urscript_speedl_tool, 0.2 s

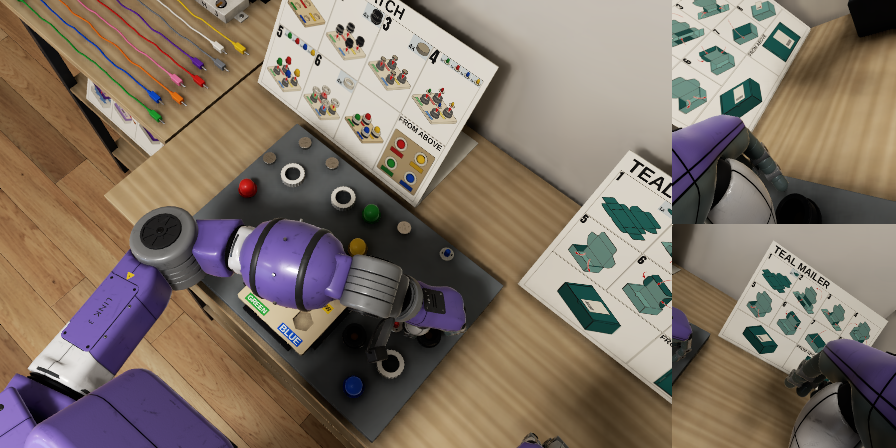R 180 719 17, 0 100 0, 77 0 63, 96, tips 15 -12 123, 21 106 124, 4 106 125, -13 107 122. L 148 923 236, 0 100 0, -100 0 -6, 26, tips 15 -18 124, 15 -75 126, 7 -43 74, -10 -40 66. Base. Camera 987, 0 91 42, 100 0 0

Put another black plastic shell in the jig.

speedl(in_tool([0.000, 0.000, 0.000, 0.00, 0.00, 0.00]), a=5) # right
rq_move(0) # right
set_thumb([0.000, 0.000, 0.000]) # right
set_index([0.000, 0.000, 0.000]) # right
set_middle([0.000, 0.000, 0.000]) # right
set_ring([0.000, 0.000, 0.000]) # right
speedl(in_tool([0.001, 0.000, 0.040, 0.00, 0.00, 0.00]), a=5) # left
rq_move(204) # left
set_thumb([0.000, -0.017, 0.000]) # left
set_index([0.000, 0.024, 0.000]) # left
set_middle([0.000, 0.000, 0.000]) # left
set_ring([0.000, 0.000, 0.000]) # left
set_base([0.000, 0.000, 0.00])
